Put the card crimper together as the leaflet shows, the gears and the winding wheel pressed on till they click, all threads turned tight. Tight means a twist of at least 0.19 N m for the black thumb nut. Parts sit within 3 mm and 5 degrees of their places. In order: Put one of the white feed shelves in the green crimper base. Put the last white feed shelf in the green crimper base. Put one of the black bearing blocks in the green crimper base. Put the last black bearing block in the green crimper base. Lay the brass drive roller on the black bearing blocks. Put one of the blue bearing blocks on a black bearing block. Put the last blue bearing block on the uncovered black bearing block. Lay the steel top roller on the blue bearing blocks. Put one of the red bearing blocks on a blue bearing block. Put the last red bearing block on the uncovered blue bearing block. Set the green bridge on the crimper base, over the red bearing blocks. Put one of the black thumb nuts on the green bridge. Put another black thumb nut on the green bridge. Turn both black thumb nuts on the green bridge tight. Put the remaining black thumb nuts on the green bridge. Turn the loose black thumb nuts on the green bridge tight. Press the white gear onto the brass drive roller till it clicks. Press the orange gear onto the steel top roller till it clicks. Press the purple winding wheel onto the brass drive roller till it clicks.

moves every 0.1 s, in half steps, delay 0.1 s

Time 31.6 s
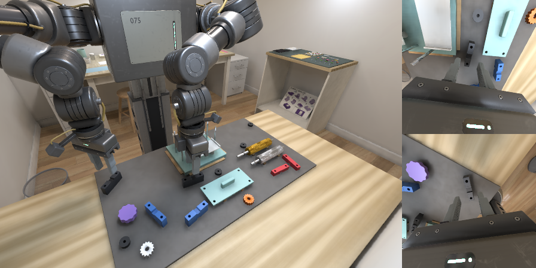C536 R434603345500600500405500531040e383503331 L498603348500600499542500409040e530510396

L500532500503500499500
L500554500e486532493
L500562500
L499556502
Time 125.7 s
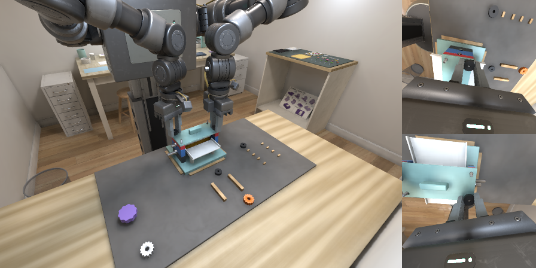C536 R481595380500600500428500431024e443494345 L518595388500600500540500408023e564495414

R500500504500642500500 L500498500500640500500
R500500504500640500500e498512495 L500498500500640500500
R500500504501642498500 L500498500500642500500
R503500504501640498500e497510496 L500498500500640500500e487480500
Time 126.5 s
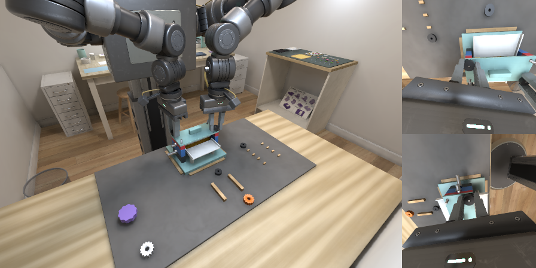C536 R481595380500600500459500591024e442499343 L518595388500600500400500493023e560488414

R504498502501448498500e501492503 L500498500500446500500
R504498502501382498500 L499500502500380500500
R502500501500362500500 L502500501500362500500
R500500500500360500500e504488506 L502500501500360500500e511516501
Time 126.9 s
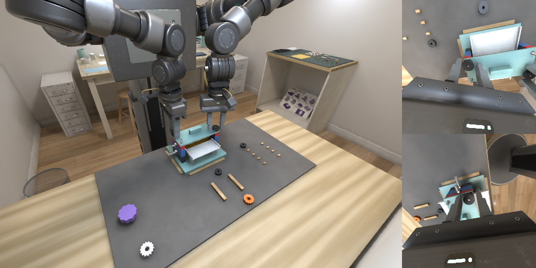C536 R482595381500600500433500574034e443498343 L518595388500600500407500463033e561490414

R500500500500360500500 L500500500500360500500
R500500500500360500500 L498500499500360500500e504510500
R499500502500360500500 L500500500500360500500
R498500499500360500500e504484509 L500500500500360500500
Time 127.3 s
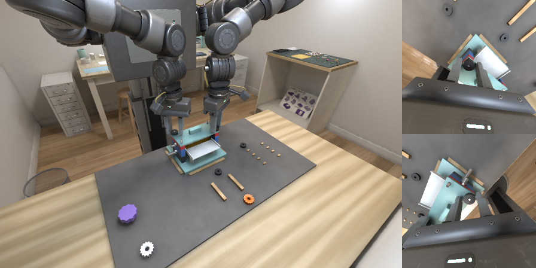C536 R482595381500600500400500493034e443496344 L518595388500600500472500404033e562493414

R500500500500360500500 L500500500500360500500
R500500500500362500500 L500500500500362500500
R500500500500362500500 L500500500500362500500e509518500
R500498500500362500500 L499500502499362502500
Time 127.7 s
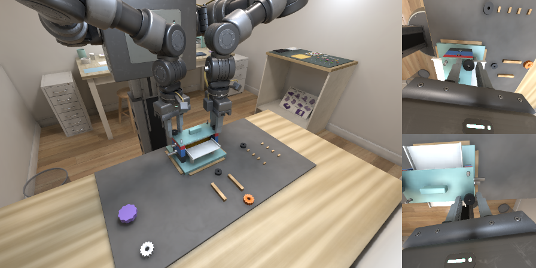C536 R481595381500600500435500424034e444493345 L518595388500600500549500413033e564496414

R500498500500378500467 L499500502499378502467e505508503
R500500500500460500500e501494503 L500500500500460500500
R499500502500554500500 L500500500500554500500
R500500500501620498500 L500500500500620500500
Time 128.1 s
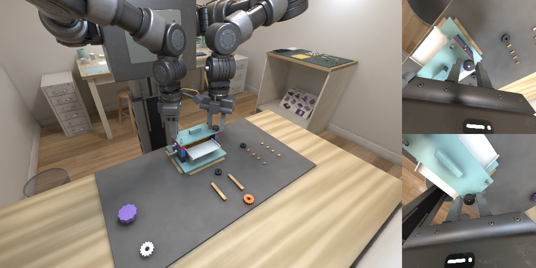C536 R481595381500600500499500400028e444492346 L518595388500600500594500465032e565497414

R499500502501638498500e495514493 L500500500500638500500
R499500502500640500500 L500500500500638500500
R499500502500640500500 L500500500500640500500e487480498
R501500503500640500500 L500500500500638500500
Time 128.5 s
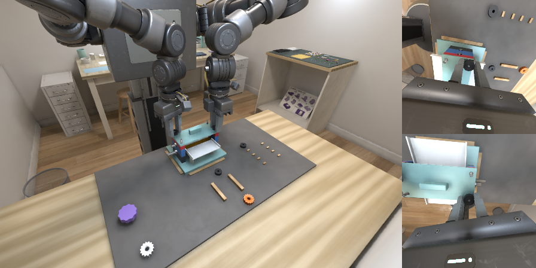C536 R481595380500600500420500440024e443495344 L518595388500600500528500404024e564495414

R501500503500640500500e498510495 L500500500500638500500
R501500503501640498500 L500500500498638499500
R501498503501638498500 L500498500498640499500
R503498504501640498500e497510496 L500498500498640499500e485478499
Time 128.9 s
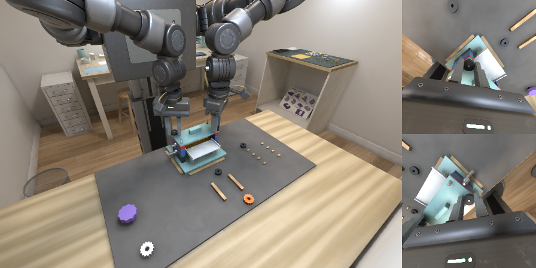C536 R481595380500600500401500514024e443496344 L518595388500600500453500412024e562492414

R503498504501638498500 L500498500498638499500
R503498504501640498500 L500498500498640499500
R503498504501632498500e497510496 L500498500498632499500
R504498502500592500500 L500498500498592499500
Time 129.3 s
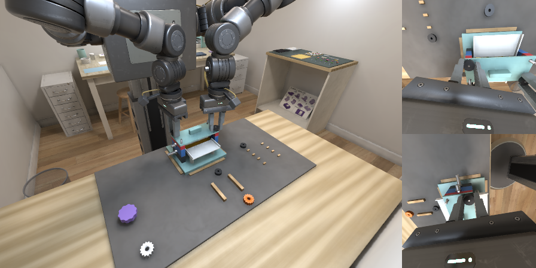C536 R481595380500600500449500586024e442498343 L518595388500600500402500482024e560489414

hold
R504498502498510499500
hold
L500498500500500500500
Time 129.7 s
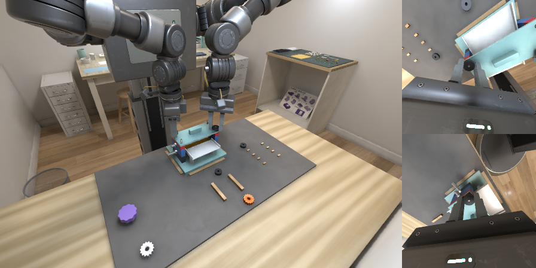C536 R481595381499600500487500599024e442499343 L518595388500600500402500522024e559488414

hold
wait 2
R504498502501450498510 L500498500500450500510
R504498502501400498500 L500498500500400500509e504508500
R504498502501364498500 L500498500500364500500
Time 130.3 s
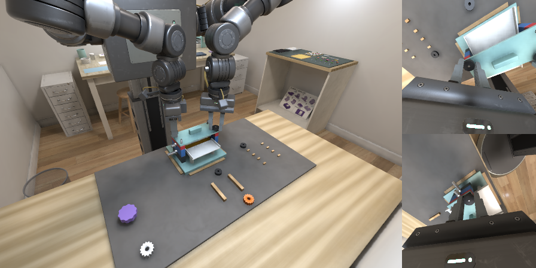C536 R481595381500600500471500596024e442499343 L518595388500600500400500505025e560488414

R502500501498360499500e505484507 L502500501500362500500
R500500500500360500500 L500500500500362500500
R500500500500360500500 L500500500500360500500e511516501
R500498500500362500500 L500500500500360500500
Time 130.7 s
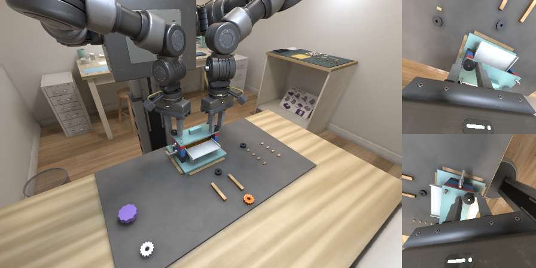C536 R481595381500600500407500537034e443497343 L518595388500600500433500426033e562491414

R500500500500362500500 L500500500500362500500e504510500
R498500499500362500500 L499500502500362500500
R500500500500360500500e504484506 L499500502500362500500
R500500500500360500500 L499500502502360501500
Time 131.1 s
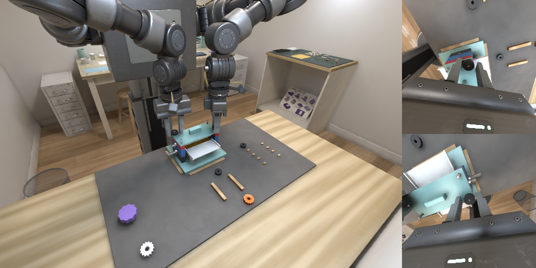C536 R481595381500600500419500441034e443494344 L518595388500600500528499404033e563495414

R500500500500362500500 L500500500500362500500
R500500500500360500500e502488505 L500500500500360500500e508516502
R500498500501378498466 L500500500500378500467
R499498502500460500500 L500500500500460500500
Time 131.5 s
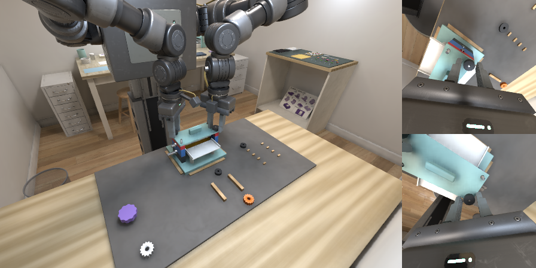C536 R482595381500600500484500401034e444493345 L518595388500600500587500451033e565497414

R499500502500556500500 L500500500500554500500e496488500
R500500500500620500500 L500500500500620500500
R499500502501638498500e495512493 L500500500500636500500
R501500503500642500500 L500500500500640500500
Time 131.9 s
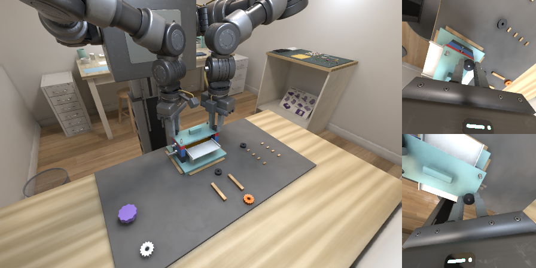C536 R481595381500600500454500411024e444493345 L518595388500600500568500426023e564496414

R501500503500640500500e501508498 L500500500500640500500
R501500503500640500500 L500500500500640500500
R501500503500640500500 L500500500500640500500e489480499
R501500503500638500500 L500500500500640500500
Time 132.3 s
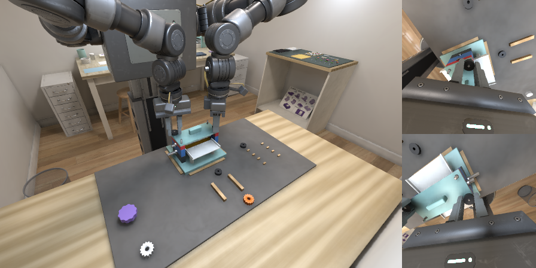C536 R481595380500600500402500481024e443495344 L518595388500600500484500401023e563494414

R501500503501640498500e497508496 L500498500500640500500
R501500503501638498500 L500498500500638500500
R501500503501640498500 L500498500498640499500e489482499
R501500503501640498500 L500498500498640499500
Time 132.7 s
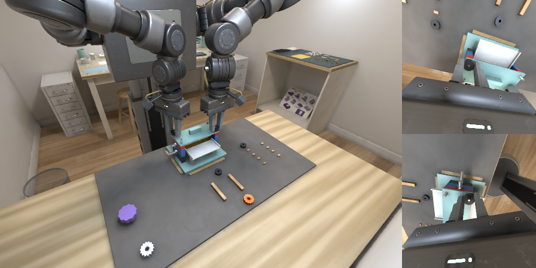C536 R481595381500600500424500565024e443497343 L518595388500600500413500451023e561491414

R504500502501624498510 L500498500500622500510e487478500
R504500502500540500509 L500498500500540500500
R504500502500444500500 L500498500500444500500
R502500501500380500500e503488504 L500500500499380502500
